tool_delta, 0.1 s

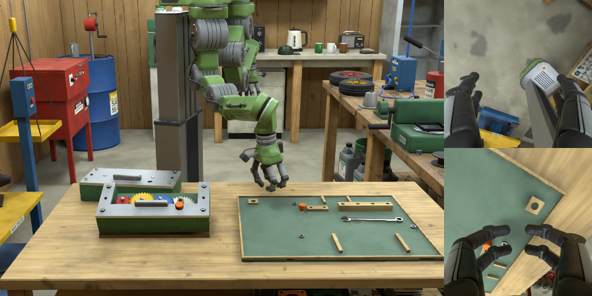R 145 572 1370, 10 99 6, -47 0 88, 21, tips 18 -19 131, 18 18 131, -18 18 130, -18 -18 131. L 136 520 2381, 0 100 0, 41 0 -91, 126, tips 18 74 147, 18 -74 147, -18 -74 147, -18 74 147. Base. Camera 1498, 0 31 95, 100 0 0

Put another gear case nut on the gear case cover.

R494498502498500486501t500499500i500501500m500500499r500500500 L500500500500500500500 B500500500
